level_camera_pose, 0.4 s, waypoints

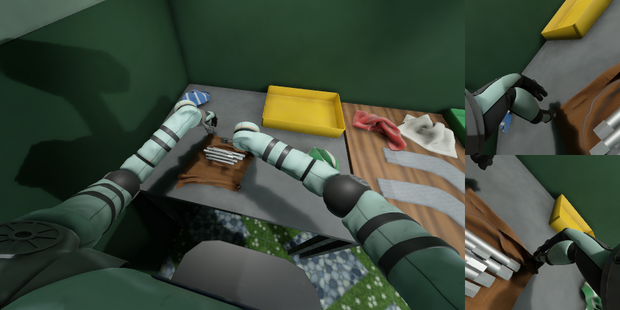R 60 557 432, 0 100 0, 41 0 91, 0, tips 13 41 104, 19 45 106, 4 36 104. L -104 539 532, 3 100 8, -37 9 -92, 31, tips 12 -18 105, 18 -61 105, 3 -61 105. Base. Head 14 49. Camera 1381, -2 81 58, 100 2 0
R515639358500600500541500591000t500500500i500500500m500500500 L474635383503600508463509408031t500500500i500500500m500500500 B500500500 E500500

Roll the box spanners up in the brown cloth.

R515638358500600500541499591000t504531481i496475486m501491493 E499500
